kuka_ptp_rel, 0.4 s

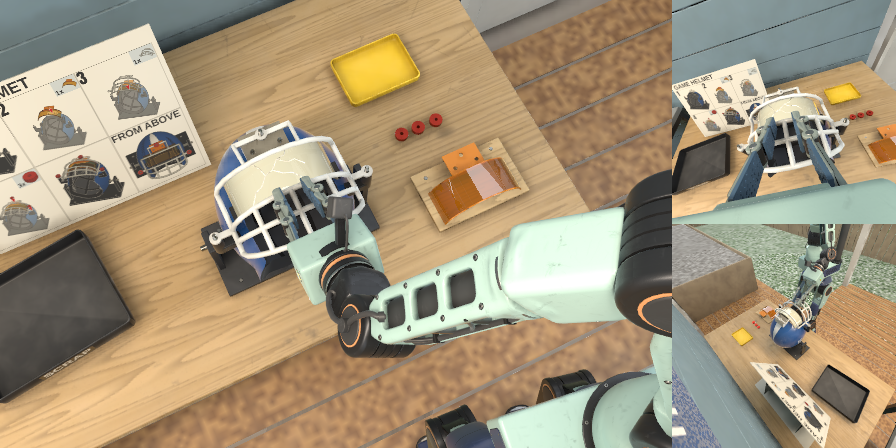R joints -34 23 24 132 -112 48 -34, 452 321 1068, 80 12 -58, 14 -99 -1, 29. Torso joints 434. Base. Camera 115 367 1976, 30 -9 -95, -29 -96 0

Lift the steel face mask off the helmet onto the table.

PTP_REL {A1 -0.10, A2 1.05, A3 -0.18, A4 0.09, A5 -1.13, A6 0.60, A7 1.18}
